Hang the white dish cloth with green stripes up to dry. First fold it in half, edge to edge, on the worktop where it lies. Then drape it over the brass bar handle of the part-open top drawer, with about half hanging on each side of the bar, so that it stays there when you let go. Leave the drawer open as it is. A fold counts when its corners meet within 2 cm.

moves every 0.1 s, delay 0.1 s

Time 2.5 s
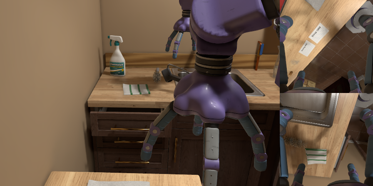C523 R561577579500600500439500421195t500390679i609500679m500609679r391500679 L531577352500600500514500599195t500610679i610500679m500390679r390500679

hold
Ri503500499r497500499
Ri513500494r487500494
Ri523500489r477500489
Ri526500486r474500486
Ri522500486r478500486
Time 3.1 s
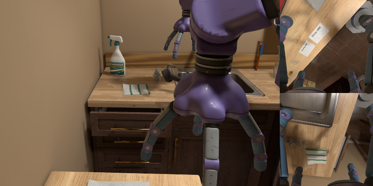C523 R561577579500600500439500421195t500390679i625500672m500609679r375500672 L531577352500600500514500599195t500610679i610500679m500390679r390500679

Ri516500488r484500488
hold
hold
R497501500500499501500t500501500m500499500
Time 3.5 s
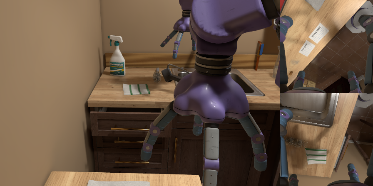C523 R561577579500600500439500421195t500390679i645500659m500609679r355500659 L531577352500600500514500599195t500610679i610500679m500390679r390500679

R482505502499493507500t500512500m500488500
R466509504499487513500
R458509503499485516500t500511500m500489500
R456506500498485517500t500507499m500490499
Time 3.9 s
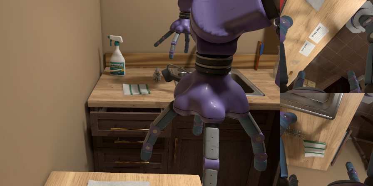C523 R551580580488599498450493414177t500401679i646500658m500598679r354500658 L531577352500600500514500599195t500610679i610500679m500390679r390500679

R456502498498485517500t500505500m500489500
R456499496497485518500t500505500m500489500
R456493492496486519500t500506500m500488500
R457488490495487519500t500508500m500489500
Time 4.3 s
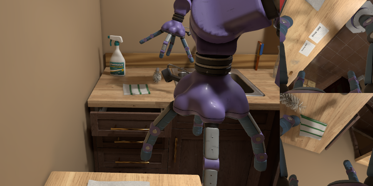C523 R532580579466593490474480405158t500408679i646500658m500586679r354500658 L531577352500600500514500599195t500610679i610500679m500390679r390500679

R464481485493487516500t500508500m500489500
R470475482491488513500t500508500m500488500
R473469480491488512500t500508500m500488500
R473465479492488514500t500508500m500488500
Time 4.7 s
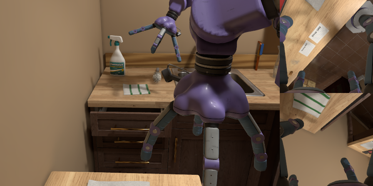C523 R517571572451583474497468405134t500418679i646500658m500572679r354500658 L531577352500600500514500599195t500610679i610500679m500390679r390500679

R471461479494488516500t500508500m500488500
R470458481496488518500t500508500m500488500
R469457484498489520500t500511500m500488500
R470460489501490522500t500512500m500487500
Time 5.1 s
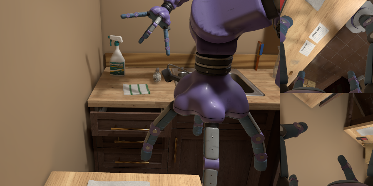C523 R504554563439568459522465409110t500428679i646500658m500558679r354500658 L531577352500600500514500599195t500610679i610500679m500390679r390500679

R475471498504494523500t500512500m500487500
R482487508506498523500t500512500m500487500
R491507514505503521500t500512500m500487500
R498524515503507519500t500512500m500487500
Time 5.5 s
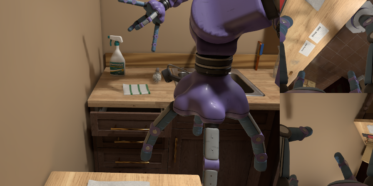C523 R494544564424550459537482409080t500444679i646500658m500544679r354500658 L531577352500600500514500599195t500610679i610500679m500390679r390500679

R503533512502509516500t500512500m500494500
R506534506501511513500t500512500m500495500
R508531501500511511500t500513500
R508527497500511510500t500502499m500494498
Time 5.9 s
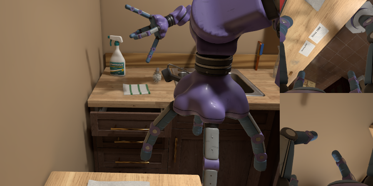C523 R495557569410533472527492404056t500459679i646500658m500534679r354500658 L531577352500600500514500599195t500610679i610500679m500390679r390500679

R507523493499512509500t500509496i497500502m500483493r503500502
R507519490499512507500t500503499i500500499m500496498r500500499
R508516488499512506500t500511497i497500503m500490495r503500503
R508511489499512505500t500513495i493500505m500487493r507500505
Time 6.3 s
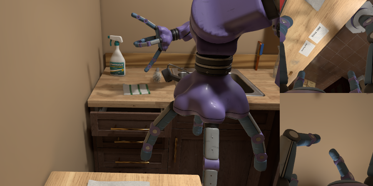C523 R498566566403521487512494401038t500467677i644500659m500524675r356500659 L531577352500600500514500599195t500610679i610500679m500390679r390500679

R508506489499512504500t500497502i502500499m500508503r498500499
R507504489499512503500t500495504
R507503489498512503500i509500492r491500492
R508501490498512501500i505500496m500507503r495500496
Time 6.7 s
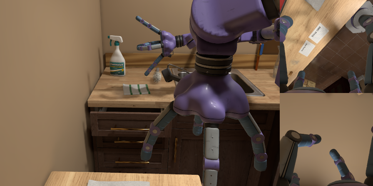C523 R501568562401516504495493400041t500468678i643500661m500528677r357500660 L531577352500600500514500599195t500610679i610500679m500390679r390500679

R510499492498513500500
R510499494498513499500
R510502497498513496500
R510506500499513492500
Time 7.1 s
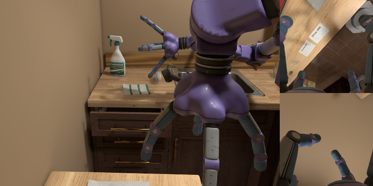C523 R505568559404517522476490403045t500467679i646500658m500532679r354500658 L531577352500600500514500599195t500610679i610500679m500390679r390500679

R508509501498513489500
R503512498495510485500
R496513492493505482500
R488509481493499481500
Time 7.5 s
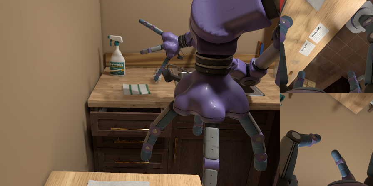C523 R508573559413536534460491409045t500467679i646500657m500532679r354500657 L531577352500600500514500599195t500610679i610500679m500390679r390500679

R482502472494493481500
R479493469497488482500
R479487474500486483500
R480485489505486484500
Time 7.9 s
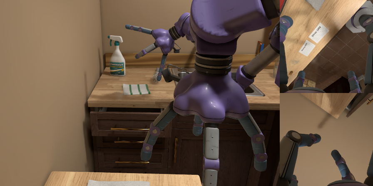C523 R501573547422560521470494405045t500468679i646500657m500532679r354500657 L531577352500600500514500599195t500610679i610500679m500390679r390500679

R481489505508487484500
R482500520509490482500
R482511527507492481500
R484522530505493480500
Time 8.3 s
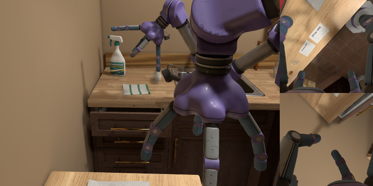C523 R493572550437576515488509401045t500468679i646500657m500532679r354500657 L531577352500600500514500599195t500610679i610500679m500390679r390500679

R487530532503493479500
R490537532501494478500
R494541532500495478500
R501545532498496479500
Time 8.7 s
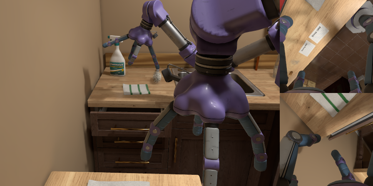C523 R489586563463592511503513401045t500468679i646500657m500532679r354500657 L531577352500600500514500599195t500610679i610500679m500390679r390500679

R507548531496498479500
R513551530495499479500
R516547525494499481500
R511529515497499489500
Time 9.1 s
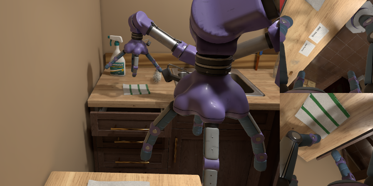C523 R494607575494600502511503401045t500468679i646500657m500532679r354500657 L531577352500600500514500599195t500610679i610500679m500390679r390500679

R504509506500500497500
hold
hold
R502520492
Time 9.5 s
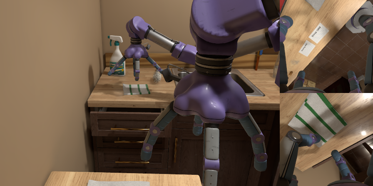C523 R496611578500600500511500401045t500468679i646500657m500532679r354500657 L531577352500600500514500599195t500610679i610500679m500390679r390500679

R503537484
R504543483
R503536487
R502527493
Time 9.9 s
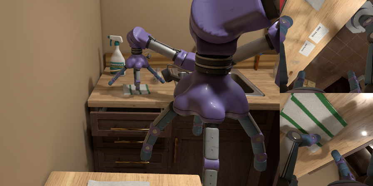C523 R497625572500600500511500401045t500468679i646500657m500532679r354500657 L531577352500600500514500599195t500610679i610500679m500390679r390500679

R500519498
R500510500
R500503500
Rt500499500
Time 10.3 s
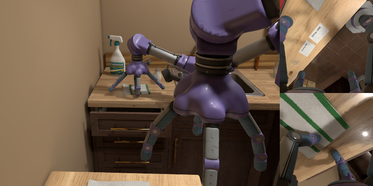C523 R497632571500600501511501401045t500468679i646500657m500532679r354500657 L531577352500600500514500599195t500610679i610500679m500390679r390500679

hold
Rt500505500m500495500
Rt500504500
Rt500504500m500494500
Rt500504500m500494499
Rm500494500
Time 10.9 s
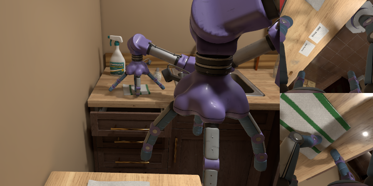C523 R497632571500600501511501401037t500472678i646500657m500528679r354500657 L531577352500600500514500599195t500610679i610500679m500390679r390500679

Rt500504501m500495500
Rt500504500m500495500
Rt500504500m500494500
Rt500505500m500494500
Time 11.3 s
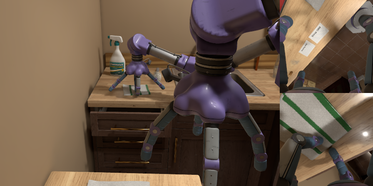C523 R497632571500600501511501401026t500477679i646500657m500522679r354500657 L531577352500600500514500599195t500610679i610500679m500390679r390500679

Rt500504500m500495500
Rt500504500m500494499
Rt500504500m500494499
Rt500504500m500494499
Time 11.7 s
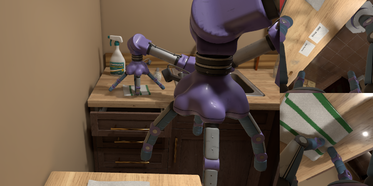C523 R497632571500600501511501401015t500482679i646500657m500516679r354500657 L531577352500600500514500599195t500610679i610500679m500390679r390500679

Rt500504500m500495500
Rt500504500m500495500
Rt500505500m500494500
Rt500505500m500492501
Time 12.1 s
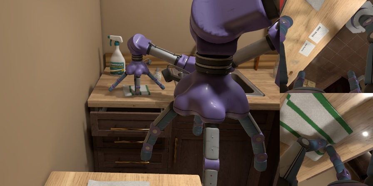C523 R497632571500600501511501401006t500486679i646500657m500512680r354500657 L531577352500600500514500599195t500610679i610500679m500390679r390500679

Rt500500499m500491500
Rt500505497i499500501m500486495r501500501
Rt500517490i495500504m499474483r505500504
Rt500528483i493500506m499462469r507500506
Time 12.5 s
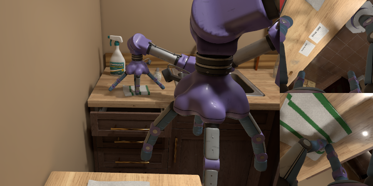C523 R497632571500600500511500401000t500487679i646500657m501506682r354500657 L531577352500600500514500599195t500610679i610500679m500390679r390500679

Rt500530480i492500506m499457463r508500506
Ri492500506r508500506
Ri492500506r508500506
Ri492500505r508500505
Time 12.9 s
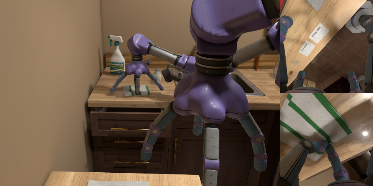C523 R497631571500600500511500401000t500490679i637500664m501508682r363500664 L531577352500600500514500599195t500610679i610500679m500390679r390500679

Ri492500505r508500505
Ri492500505r508500505
R500503498500501500500i492500505r508500505
R498501487500505500500i491500505r509500505
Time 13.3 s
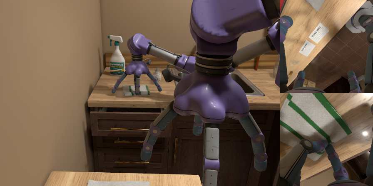C523 R497631571500600500511500401000t500490679i628500670m501508682r372500670 L531577352500600500514500599195t500610679i610500679m500390679r390500679

R495499474500509499500i492500504r509500504
R494497467500510499500i494500503
R494493471500510500500i495500502r505500502
R496484487500507500500
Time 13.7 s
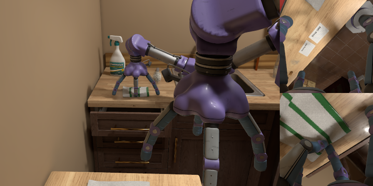C523 R495631562500600500500500400000t500490679i619500676m501508682r382500676 L531577352500600500514500599195t500610679i610500679m500390679r390500679

R498476505500504500500
R500476519
R501483526499500500500
R501487529
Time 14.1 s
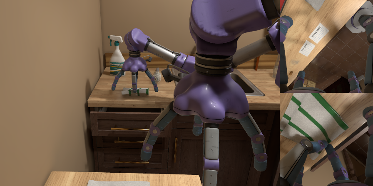C523 R494623563500600501493501400000t500490679i615500677m501508682r384500677 L531577352500600500514500599195t500610679i610500679m500390679r390500679

R502490529
R501494518
R500498506
hold
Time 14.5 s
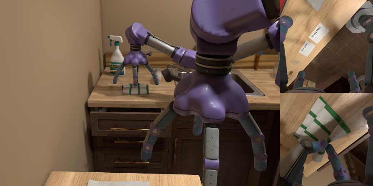C523 R495618573500600500493500400000t500490679i615500677m501508682r384500677 L531577352500600500514500599195t500610679i610500679m500390679r390500679

hold
hold
hold
R500503510505498500500
R499506520509496500500
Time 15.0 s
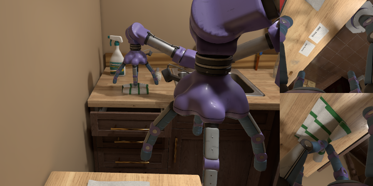C523 R495618573500600500493500400000t500490679i615500677m501508682r384500677 L531577352500600500514500599195t500610679i610500679m500390679r390500679

R499509523509496500500
R499509522507497500500
R499511518505498500500
R499513514
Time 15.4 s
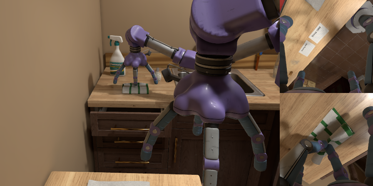C523 R495622583500599511498511401000t500490679i615500677m501508682r384500677 L531577352500600500514500599195t500610679i610500679m500390679r390500679

R500514512
R500513510
R500509506
hold
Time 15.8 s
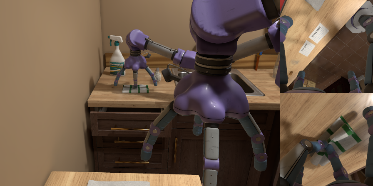C523 R495627588501599513499513401000t500490679i615500677m501508682r384500677 L531577352500600500514500599195t500610679i610500679m500390679r390500679

R500500500501500500500
hold
hold
Rt500527481m499456464
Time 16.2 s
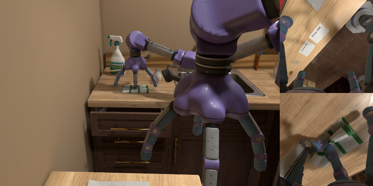C523 R495628589500599514499514401000t500490679i615500677m501508682r384500677 L531577352500600500514500599195t500610679i610500679m500390679r390500679

Rt500517487i508500496m499468475r492500497
Rt500499496i517500491m499496491r479500489
Rt500486500i526500484m499515497r477500486
Rt500483502i518500489m499518498r483500489
Rt500483503i514500489m500521501
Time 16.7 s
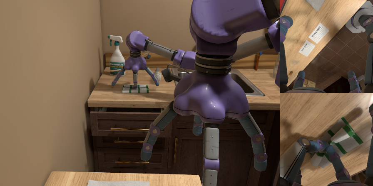C523 R495628589500599514499514401002t500488676i631500669m500509677r366500668 L531577352500600500514500599195t500610679i610500679m500390679r390500679

Rt500494501i508500493m500510501r493500494
Rm500503501r495500496
Rt500502500m500499501r495500496
Rr495500496
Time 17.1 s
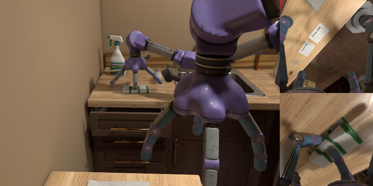C523 R495628589500599514499514401035t500473679i645500658m500527678r361500664 L531577352500600500514500599195t500610679i610500679m500390679r390500679

Rr495500496
Rr496500496
hold
R499498500499500501500
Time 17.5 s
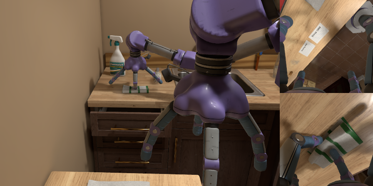C523 R495628589500599514499514401032t500474679i646500657m500526679r356500659 L531577352500600500514500599195t500610679i610500679m500390679r390500679

R495486500494500502500
R489474500489500503500
R479475495490500502500
R472486488494500501500
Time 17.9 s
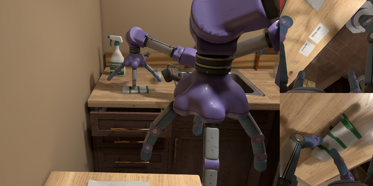C523 R492623588498600506499506400032t500474679i646500657m500526679r354500657 L531577352500600500514500599195t500610679i610500679m500390679r390500679

R472499487
R479510492
R488517497500500501500
R494520501
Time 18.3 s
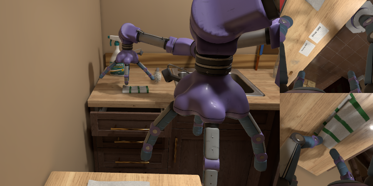C523 R482621584497600500499500400032t500474679i646500657m500526679r354500657 L531577352500600500514500599195t500610679i610500679m500390679r390500679

R498520503
R499519503
R500512502
hold
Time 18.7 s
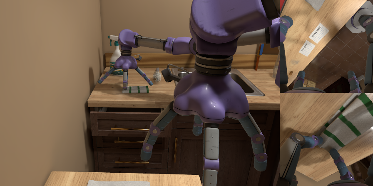C523 R480629585497600500499500400032t500474679i646500657m500526679r354500657 L531577352500600500514500599195t500610679i610500679m500390679r390500679

hold
hold
R503483500t500494500m500506500
R507465500t500491500m500507500
